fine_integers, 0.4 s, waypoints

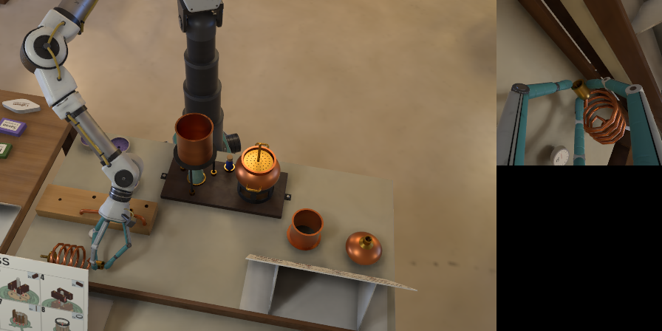R 616 -465 66, 50 -46 -74, -28 -89 37, 28, tips 0 -20 199, 17 10 199, -18 11 199. Base. Camera 1334 -332 1365, -57 23 -79, 31 95 6
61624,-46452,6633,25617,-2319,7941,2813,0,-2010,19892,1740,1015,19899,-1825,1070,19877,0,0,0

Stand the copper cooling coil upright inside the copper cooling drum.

60662,-48292,9636,25926,-4592,7408,1289,0,-1605,19762,1149,712,19703,-1243,779,19689,6,-2,1
